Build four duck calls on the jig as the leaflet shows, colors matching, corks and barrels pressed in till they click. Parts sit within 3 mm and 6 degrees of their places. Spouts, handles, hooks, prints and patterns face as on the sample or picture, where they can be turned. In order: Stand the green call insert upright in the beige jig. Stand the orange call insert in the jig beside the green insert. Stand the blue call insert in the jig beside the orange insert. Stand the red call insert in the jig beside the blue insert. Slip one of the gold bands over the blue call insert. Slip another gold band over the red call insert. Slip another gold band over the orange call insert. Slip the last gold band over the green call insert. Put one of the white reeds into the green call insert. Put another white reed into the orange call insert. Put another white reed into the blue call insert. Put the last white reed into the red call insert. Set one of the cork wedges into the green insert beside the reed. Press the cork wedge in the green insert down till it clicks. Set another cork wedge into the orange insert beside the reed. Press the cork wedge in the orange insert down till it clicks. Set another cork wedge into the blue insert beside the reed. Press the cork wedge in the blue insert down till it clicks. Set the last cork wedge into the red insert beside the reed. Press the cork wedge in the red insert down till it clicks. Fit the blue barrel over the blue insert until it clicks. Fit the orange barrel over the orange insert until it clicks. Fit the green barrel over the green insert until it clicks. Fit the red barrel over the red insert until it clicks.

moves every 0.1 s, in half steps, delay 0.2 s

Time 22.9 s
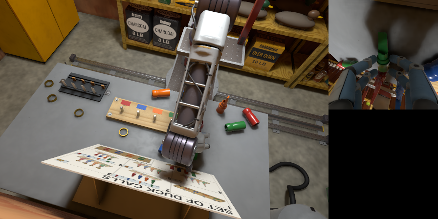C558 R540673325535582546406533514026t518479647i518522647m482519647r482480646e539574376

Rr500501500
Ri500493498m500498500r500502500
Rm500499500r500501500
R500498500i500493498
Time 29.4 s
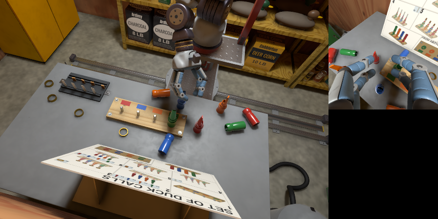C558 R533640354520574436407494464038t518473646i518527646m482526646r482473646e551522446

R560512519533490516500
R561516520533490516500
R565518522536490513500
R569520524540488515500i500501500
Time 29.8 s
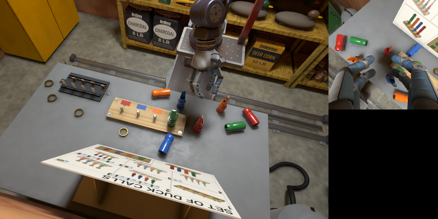C558 R546641358513589457411491455038t518473646i518527646m482527646r482473646e559520452

R575526524544486517500
R579528526544486517500
R564526521536488513500
R539522514522492507500
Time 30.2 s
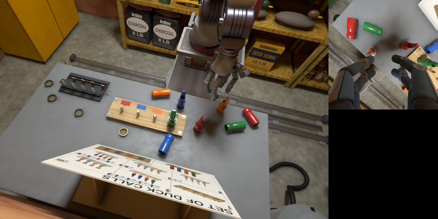C558 R562646364504599485417496445038t518473646i518527646m482527646r482473646e562521447

R517514507511498503500
R505506503
R501502501501500499500
R500500500
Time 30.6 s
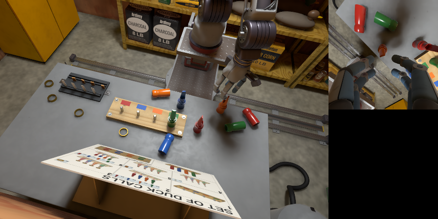C558 R569649367499600500419499441039t518473646i518527646m482527646r482473646e565523438

hold
hold
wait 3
R500512500
R499526501
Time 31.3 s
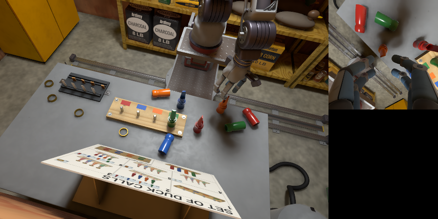C558 R569649367500600500420500441039t518473646i518527646m482527646r482473646e565523437

R500546503
R501558501
R500564500
R500558500
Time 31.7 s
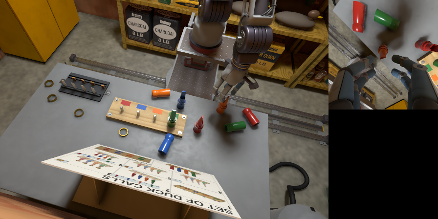C558 R569655367500600500420500441039t518473646i518527646m482527646r482473646e565524434

R500542500
R500526500
R500512500
hold
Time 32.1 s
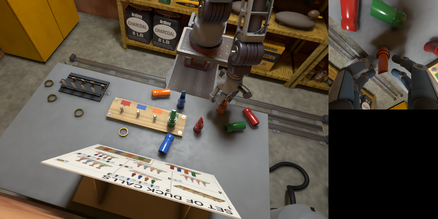C558 R569667367500600501420500441039t518473646i518527646m482527646r482473646e566527424

hold
Rt500501500i500499500m500499500r500501500
Rt500504500i500495500m500496500r500505500
hold
Rt500504500i500495500m500496500r500505500
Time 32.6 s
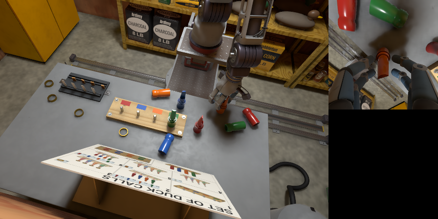C558 R569668367500600500420500441038t518473646i518527646m482527646r482473646e566528423

Rt500504500i500496500m500496500r500504500
Rt500499500i500499500m500500501r500501500
Rt500503499i500494498m500495499r500505498
Rt500505499i500491498m500493498r500508498
Rt500506499i500492498
